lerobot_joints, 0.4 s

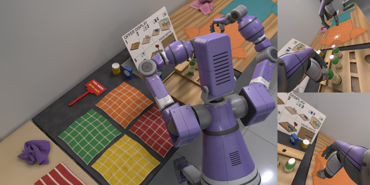R joints 133 51 -64 76 -99 85 -172, 637 -298 213, 0 0 -100, 96 27 0, 48, tips 15 15 125, 24 78 126, 6 78 125, -10 40 66. L joints 139 14 -79 100 71 -87 65, 519 -90 164, 0 0 -100, -93 36 0, 15, tips 15 -30 124, 23 -59 125, 6 -60 126, -10 -43 56. Torso joints 272. Base. Camera -501 544 1256, 62 -17 -77, -31 -95 -3
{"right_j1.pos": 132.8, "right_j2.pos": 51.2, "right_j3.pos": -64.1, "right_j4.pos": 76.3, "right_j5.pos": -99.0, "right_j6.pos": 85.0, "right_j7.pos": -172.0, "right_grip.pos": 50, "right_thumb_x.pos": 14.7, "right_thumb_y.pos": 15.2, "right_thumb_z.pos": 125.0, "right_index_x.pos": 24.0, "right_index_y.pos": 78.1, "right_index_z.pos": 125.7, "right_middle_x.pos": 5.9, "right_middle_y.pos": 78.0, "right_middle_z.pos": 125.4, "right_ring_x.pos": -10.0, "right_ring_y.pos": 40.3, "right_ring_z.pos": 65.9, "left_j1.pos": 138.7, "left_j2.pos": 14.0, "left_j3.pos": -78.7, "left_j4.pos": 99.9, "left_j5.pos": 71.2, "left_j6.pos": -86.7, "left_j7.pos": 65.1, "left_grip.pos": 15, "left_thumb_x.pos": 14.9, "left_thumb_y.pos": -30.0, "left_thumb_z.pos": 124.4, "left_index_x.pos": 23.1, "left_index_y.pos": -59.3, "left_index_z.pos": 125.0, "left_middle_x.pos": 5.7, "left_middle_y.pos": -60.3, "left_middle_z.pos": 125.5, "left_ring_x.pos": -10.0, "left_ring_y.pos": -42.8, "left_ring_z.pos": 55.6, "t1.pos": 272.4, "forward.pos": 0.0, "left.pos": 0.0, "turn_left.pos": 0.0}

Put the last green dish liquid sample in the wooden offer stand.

{"right_j1.pos": 132.5, "right_j2.pos": 51.2, "right_j3.pos": -64.2, "right_j4.pos": 76.4, "right_j5.pos": -99.1, "right_j6.pos": 84.7, "right_j7.pos": -172.0, "right_grip.pos": 50, "right_thumb_x.pos": 14.8, "right_thumb_y.pos": 15.9, "right_thumb_z.pos": 125.0, "right_index_x.pos": 23.9, "right_index_y.pos": 78.1, "right_index_z.pos": 125.7, "right_middle_x.pos": 5.8, "right_middle_y.pos": 78.1, "right_middle_z.pos": 125.3, "right_ring_x.pos": -10.0, "right_ring_y.pos": 40.6, "right_ring_z.pos": 65.4, "left_j1.pos": 137.9, "left_j2.pos": 14.3, "left_j3.pos": -80.4, "left_j4.pos": 100.5, "left_j5.pos": 70.2, "left_j6.pos": -85.1, "left_j7.pos": 65.8, "left_grip.pos": 0, "left_thumb_x.pos": 15.5, "left_thumb_y.pos": -44.1, "left_thumb_z.pos": 120.4, "left_index_x.pos": 22.5, "left_index_y.pos": -52.6, "left_index_z.pos": 123.4, "left_middle_x.pos": 5.6, "left_middle_y.pos": -51.5, "left_middle_z.pos": 121.7, "left_ring_x.pos": -10.0, "left_ring_y.pos": -42.0, "left_ring_z.pos": 56.0, "t1.pos": 274.7, "forward.pos": 0.0, "left.pos": 0.0, "turn_left.pos": 0.0}
